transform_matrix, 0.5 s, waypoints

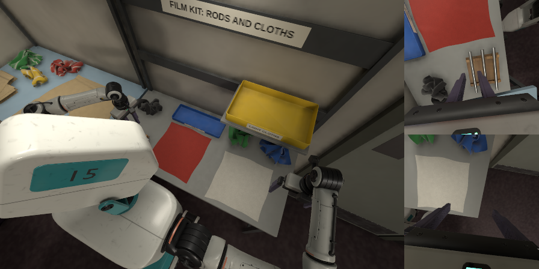R 352 -503 213, 0 0 -100, 0 -100 0, 128. L 405 313 134, 0 -1 -100, -99 12 0, 36. Base. Camera 77 -259 973, 44 22 -87, 43 -90 -1
right matrix: 1.000 0.000 0.000 0.352 0.000 -1.000 0.000 -0.503 0.000 0.000 -1.000 0.213; gripper: 0.128
left matrix: -0.120 -0.993 -0.003 0.405 -0.993 0.120 -0.006 0.313 0.006 0.002 -1.000 0.134; gripper: 0.036
base: 0.000 0.000 0.000

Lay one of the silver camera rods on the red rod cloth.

right matrix: 1.000 0.000 0.000 0.351 0.000 -1.000 0.000 -0.503 0.000 0.000 -1.000 0.212
left matrix: -0.095 -0.995 -0.002 0.405 -0.995 0.095 -0.005 0.345 0.006 0.002 -1.000 0.066
